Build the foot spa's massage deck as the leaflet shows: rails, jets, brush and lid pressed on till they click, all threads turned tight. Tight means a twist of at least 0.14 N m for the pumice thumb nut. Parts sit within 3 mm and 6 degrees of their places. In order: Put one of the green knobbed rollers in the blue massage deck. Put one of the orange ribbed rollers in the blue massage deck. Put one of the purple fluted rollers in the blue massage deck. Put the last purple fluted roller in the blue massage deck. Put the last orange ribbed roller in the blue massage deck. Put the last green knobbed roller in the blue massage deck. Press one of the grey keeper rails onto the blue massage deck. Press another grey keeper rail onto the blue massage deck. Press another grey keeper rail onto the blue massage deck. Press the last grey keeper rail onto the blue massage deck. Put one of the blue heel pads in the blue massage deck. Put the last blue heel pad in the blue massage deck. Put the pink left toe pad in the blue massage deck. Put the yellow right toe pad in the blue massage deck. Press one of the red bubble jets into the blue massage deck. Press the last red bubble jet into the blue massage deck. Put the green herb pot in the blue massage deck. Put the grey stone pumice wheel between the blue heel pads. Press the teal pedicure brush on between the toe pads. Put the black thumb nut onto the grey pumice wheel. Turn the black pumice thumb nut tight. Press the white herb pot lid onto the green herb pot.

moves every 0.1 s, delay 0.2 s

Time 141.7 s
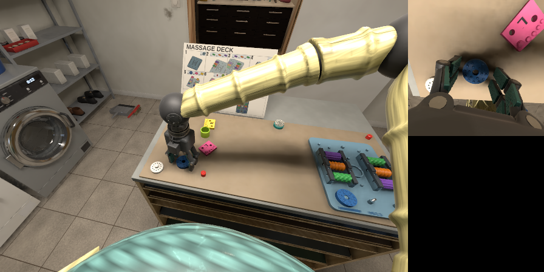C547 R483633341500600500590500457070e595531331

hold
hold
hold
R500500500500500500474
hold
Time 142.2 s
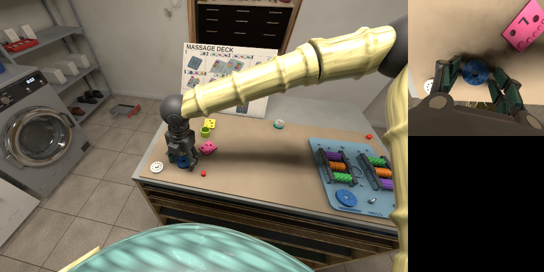C547 R484633342500600500590500457070e595531331

hold
hold
R500497499
R500491499500500500492
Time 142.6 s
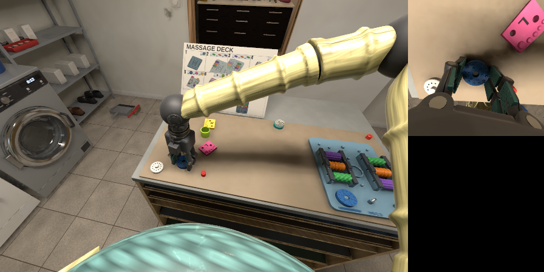C547 R484633342500600500590500457051e595531331

R502482499
R506472498e512489491
R520470495
R540476490
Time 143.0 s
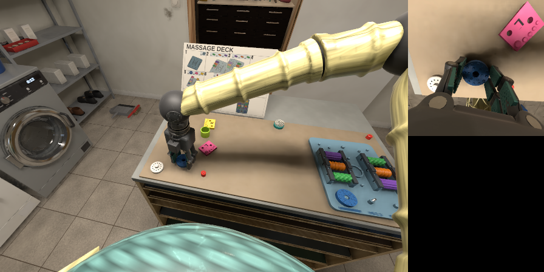C547 R484629341500600500590500457051e596528330

R555485486e555494470
R560493485e559501467
R561499485e557504464
R561500485e556505460
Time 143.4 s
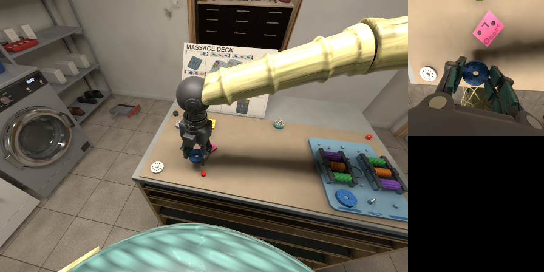C547 R499619338499600501590501457051e613524320

R561500484e555507457
R562501484e554508452
R562501484e552511448
R562500484e550514444
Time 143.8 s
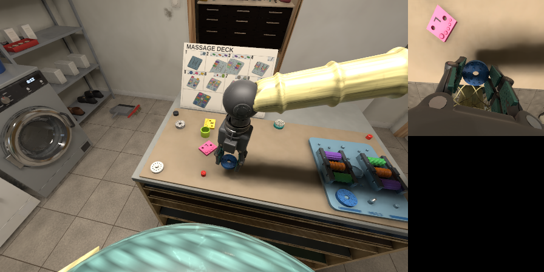C547 R526618331499600501590501457051e638526302

R562500485e545515441
R561500485e542518438
R561500484e538521435
R562500485e534523432
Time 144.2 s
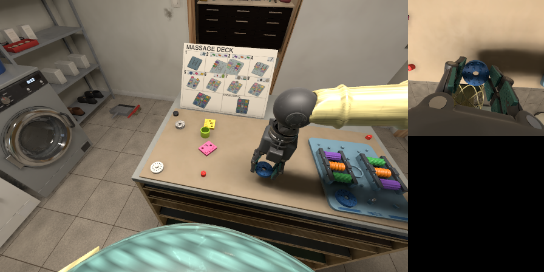C547 R556618323499600500590501457051e665535270

R562500484e530525430
R562500484e523526432
R561500484e519529433
R561500485500501498500e515531434
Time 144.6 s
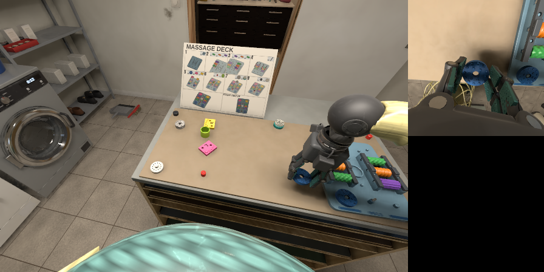C547 R580618317498600500591502458051e676543246

R562500485e509531438
R562500484e505532440
R561500484e501531445
R560501485e498529451
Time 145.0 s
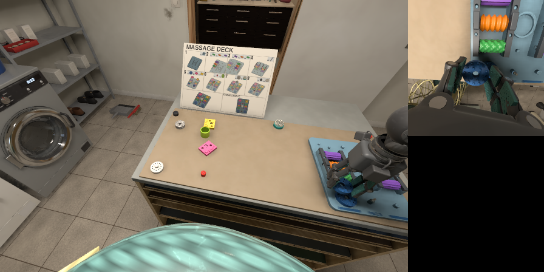C547 R607618310499600501590501457051e683557216

R556502486e496526459
R549504488e496523467
R538508490
R526513493
